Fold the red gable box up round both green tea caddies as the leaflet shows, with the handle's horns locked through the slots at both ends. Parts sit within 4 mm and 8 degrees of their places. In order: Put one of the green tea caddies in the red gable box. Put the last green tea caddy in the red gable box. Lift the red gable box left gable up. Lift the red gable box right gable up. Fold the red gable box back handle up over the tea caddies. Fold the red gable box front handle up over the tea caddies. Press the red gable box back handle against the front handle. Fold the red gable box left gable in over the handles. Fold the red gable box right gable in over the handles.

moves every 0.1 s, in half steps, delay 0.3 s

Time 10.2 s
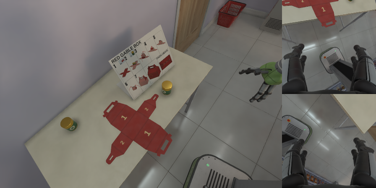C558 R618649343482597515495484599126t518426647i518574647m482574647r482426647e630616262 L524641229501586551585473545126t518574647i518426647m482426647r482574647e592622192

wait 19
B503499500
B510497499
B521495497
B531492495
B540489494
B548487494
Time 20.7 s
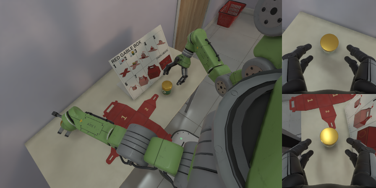C558 R532674380453578459434500575089t518448647i518554647m482554647r482446647e583628332 L383674313441578520533500595089t518552647i518447646m482447646r482553646e488604269

R478536478t500498500i500498500m500498500r500502500 L473536510t500498500i500508500m500508500r500492500
R484530480t500504500i500492500m500492500r500508500 L477528506t500503500i500495500m500495500r500505500
R487524485t500498500i500505500m500505500r500495500 L484522505
R493514491 L492512503
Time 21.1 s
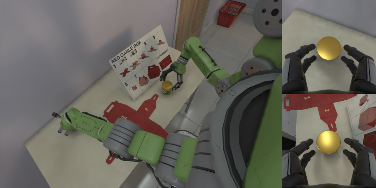C558 R526683375453578458434501575076t518453647i518545647m482545647r482455647e584630330 L376683316441578520533500595077t518548647i518455647m482455647r482545647e478603273

hold
Rt500499500
R502498498 L504498498
hold
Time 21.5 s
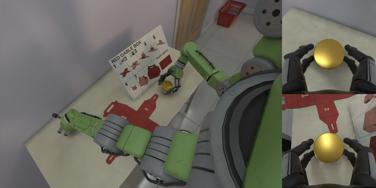C558 R523687373453578459434500575080t518452647i518548647m482548647r482452647e585631329 L372687317441578520533500595082t518549647i518452647m482452647r482548647e471601276

L502498498
L502496498
R502498498
L504496496
hold
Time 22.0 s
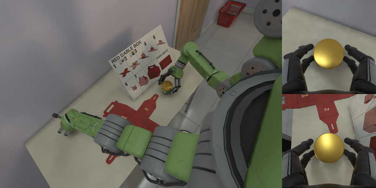C558 R523687373453578459434500576081t518451647i518549647m482549647r482451647e585631329 L372687317441578520533500595082t518549647i518451647m482451647r482549647e471601276

hold
hold
Rt500506498i500495500m500495500r500505500 Lt500493498i500506499m500506499r500494499
Rt500511492i500490492m500490492r500510492 Lt500489492i500511492m500511492r500489492
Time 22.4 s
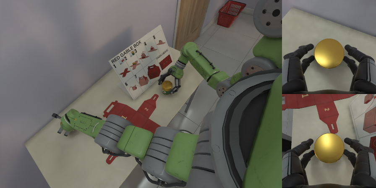C558 R523687373453578459434500576081t518451647i518549647m482549647r482451647e585631328 L373687317441578520533500595082t518549647i518451647m482451647r482549647e472601276

Rt500512489i500489490m500489490r500511490 L502498500t500488489i500512489m500512489r500488489
Rt500506493i500495493m500495493r500505493 Lt500492495i500504500m500504500r500496500
Rt500503495i500496493m500496493r500504493 Lt500495499i500505501m500505501r500495501
Rt500502501i500498500m500498500r500501500 Lt500494501i500510502m500509502r500491502
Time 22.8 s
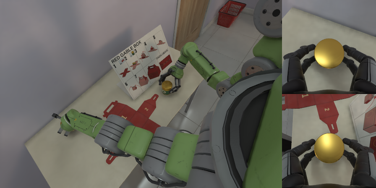C558 R523687373453578459434500576065t518460642i518541643m482541643r482459643e585631328 L373687317441578520533500595064t518540642i518460642m482460642r482540642e472601276

Rt500502504i500494501m500494501r500506501 Lt500494499i500512498m500512498r500489498
Rt500505503i500490501m500491501r500510501 L502498498t500493498i500510498m500510498
Rt500506501i500489499m500490499r500511499 Li500509498
Rt500506499 Lr500492499
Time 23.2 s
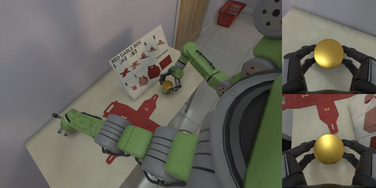C558 R523687373453578459434500576057t518463637i518537637m482537637r482463637e585631328 L373687317441578520533500595056t518536639i518464642m482464642r482535642e472601276

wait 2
R498490496e500498502 L508490497500508500500e519524486
R493480489 L519482494500518500500e532530475
R482474478 L535480489502532500500
R471476467e509498489 L547482488502542502500
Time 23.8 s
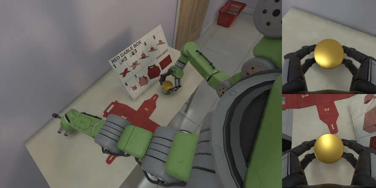C558 R523687373453578459434500576055t518465640i518535639m482535639r482465639e585631328 L373687317441578520533500595055t518535639i518464642m482464642r482535642e472601276

R462478456e511504491 L564490486500548500500
R458480452500498502500e511502493 L571488489500554500500
R454482452e510500497 L577488489502558500500
R454484452500498502500 L581488491502558500500
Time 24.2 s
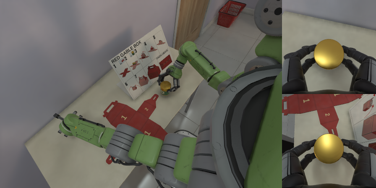C558 R519683369453578459434500576055t518465640i518535639m482535639r482465639e586629327 L379684316446578532551500586055t518535639i518464642m482464642r482535642e480608269

R454482452500498500500 L583484492502558500500
R454480452 L587480492500558500500
R454482452498498502500 L589478490500558500500
R456480452 L593478493500558498500
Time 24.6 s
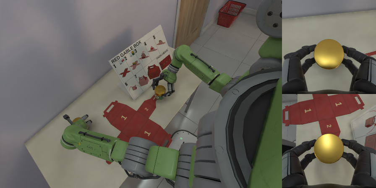C558 R510679358453578459433500575055t518465640i518535639m482535639r482465639e589630325 L395682314462578550580500560055t518535639i518464642m482464642r482535642e490613261

R456478452500498502500 L595476493500558498500
R454478452500498502500 L595472493500558498500
R454476454500498502500 L595472491500558498500
R456474454 L597470491500558498500
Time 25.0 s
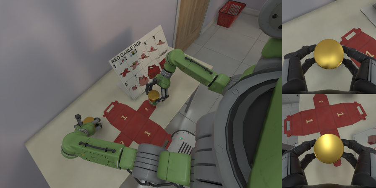C558 R500676348454578457432500574055t518465640i518535639m482535639r482465639e589629327 L414678313485578561597501523055t518535639i518464642m482464642r482535642e498614257

R456474454500498502500 L599470493500558498500
R456474454498496502500t500506498i500491499m500492499 L599468493500558498500
R458476454 L597470491500556496500
R460478456 L591476490498554496500
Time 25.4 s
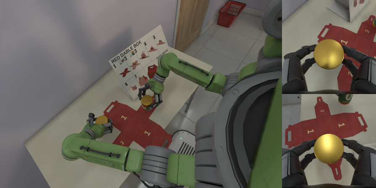C558 R490671338455578457432500573055t518465640i518535639m482535639r482465639e587629329 L435672311510578562598501482055t518535639i518464642m482464642r482535642e503612256

R463480460500498500500 L579482491498548498500
R471486467 L565490492500540498500
R480498478 L547502492500530498500
R489506487 L531512493498520496500
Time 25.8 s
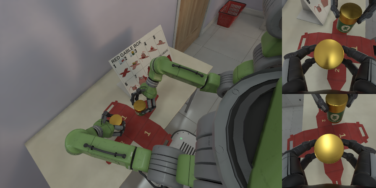C558 R481667328455578456430500572055t518465640i518536639m482536639r482465639e582629332 L455666309533578553584501446055t518535639i518464642m482464642r482535642e508609256

L516510495498510498500
R500500498
hold
hold
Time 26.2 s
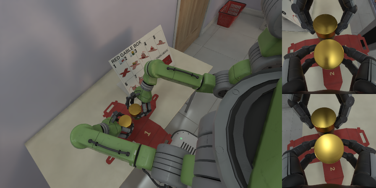C558 R476666323456578456430500571055t518465640i518536639m482536639r482465639e578629333 L465666308544578544570501429055t518535639i518464642m482464642r482535642e510608256

hold
hold
L502498500
L502498502
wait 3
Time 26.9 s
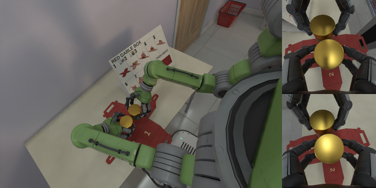C558 R476667323456578456430500571055t518465640i518536639m482536639r482465639e578629333 L466667307545578544569500428055t518535639i518464642m482464642r482535642e510608256

R504502500e500508500 L502504498
R504516500e500522500 L502516498e500520500
R502534498e500538500 L502532500e498536500
R500544498e498550500 L502544500e498548500
R502550500e500554500 L502550500e498552500
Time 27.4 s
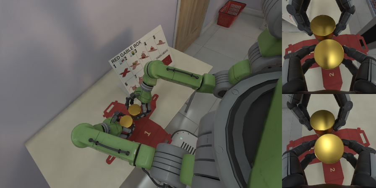C558 R476667323455578456430500571055t518465640i518536639m482536639r482465639e578629333 L466667308545578544569500428055t518535639i518464642m482464642r482535642e510608256

R502548500e500550500 L502548500e500550500
R502536500e500540500 L502538498e500540500
R502520500e500524500 L502520498e500524500
hold
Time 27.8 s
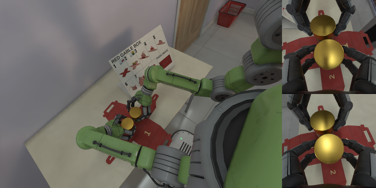C558 R476676323456578456430500571055t518465640i518536639m482536639r482465639e578639333 L466676308545578544569500428055t518535639i518464642m482464642r482535642e510618256

hold
hold
hold
R502500500 L502500500t500493498i500508499
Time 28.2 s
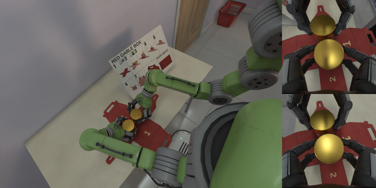C558 R476681323455578456430500571055t518465640i518536639m482536639r482465639e578644333 L466682308545578544569500428055t518535639i518464642m482464642r482535642e510623256

R504508500 L504510502
R508518501 L504518502
R508518501 L502518502
R504514500 L502514500500500500500
R502510500 L502510500
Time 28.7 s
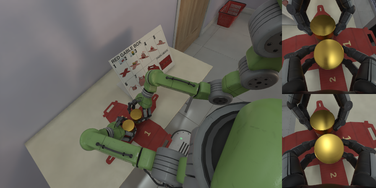C558 R476682323456578456430500571055t518465640i518536639m482536639r482465639e578644333 L466682308545578544569500428055t518535639i518464642m482464642r482535642e510624256

R502508498 L502508500
R502504498 L502504498
hold
hold
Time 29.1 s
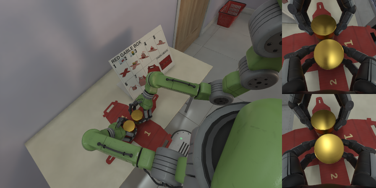C558 R476686323456578456430500571055t518465640i518536639m482536639r482465639e579645333 L466686308546578544569500428055t518535639i518464642m482464642r482535642e510625256

R502500500
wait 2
Rt500503500i500495500m500495500r500504500 L502500500t500497499i500504500m500505499r500496500
Rt500501500i500499500m500499500r500501500 Lt500501500i500501500m500501500r500499500
Rt500499501i500501501m500501501r500499501 Lt500501502i500499502m500499502r500501502
